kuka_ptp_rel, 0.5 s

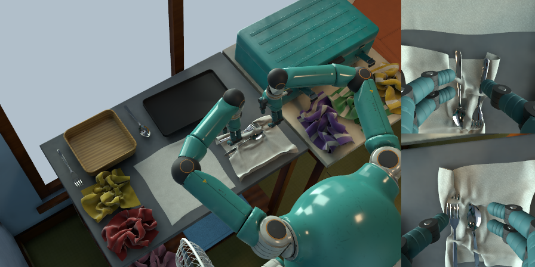R joints 117 56 -69 97 97 -95 -111, 524 -100 884, 0 1 -100, -100 1 0, 45, tips 0 -32 146, 12 31 146, -12 30 147. L joints 119 52 -72 93 -83 95 68, 532 78 886, 1 0 -100, 100 -2 1, 30, tips 0 24 145, 12 -23 146, -12 -23 146. Torso joints 348. Base. Camera -210 707 2466, 43 -29 -85, -53 -85 2

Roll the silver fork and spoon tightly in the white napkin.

R: PTP_REL {A1 -1.13, A2 0.99, A3 -1.44, A4 -0.10, A5 -0.81, A6 1.89, A7 -1.57}
R: GRIP(28.8)
R: SET_thumb({thumb_x 0.0, thumb_y 9.3, thumb_z -0.2})
R: SET_index({index_x 0.0, index_y -7.5, index_z 0.1})
R: SET_middle({middle_x 0.0, middle_y -9.3, middle_z -0.1})
L: PTP_REL {A1 -1.16, A2 -1.48, A3 -0.63, A4 -1.52, A5 -0.70, A6 -1.07, A7 -0.01}
L: GRIP(16.1)
L: SET_thumb({thumb_x 0.0, thumb_y -7.4, thumb_z 0.1})
L: SET_index({index_x 0.0, index_y 7.8, index_z 0.2})
L: SET_middle({middle_x 0.0, middle_y 6.9, middle_z -0.1})
SET_torso({t1 0.9})
